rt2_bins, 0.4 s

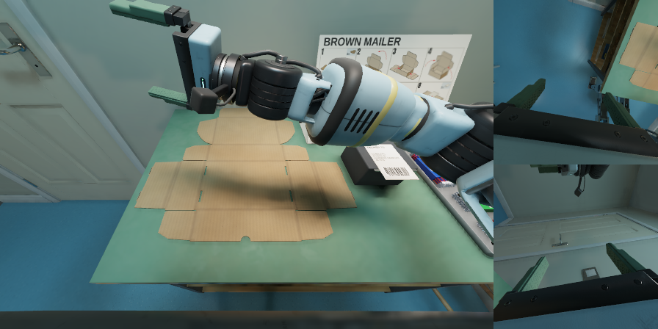R 523 161 293, 22 97 14, -16 -10 98, 110. L 364 449 224, 0 0 -100, 0 -100 0, 110. Base. Head 0 50. Camera 226 0 388, 65 0 -76, 0 -100 0

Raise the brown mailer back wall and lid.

0 141 110 96 90 227 71 0 128 128 128 128 128 128 0 128 128 128 128 128
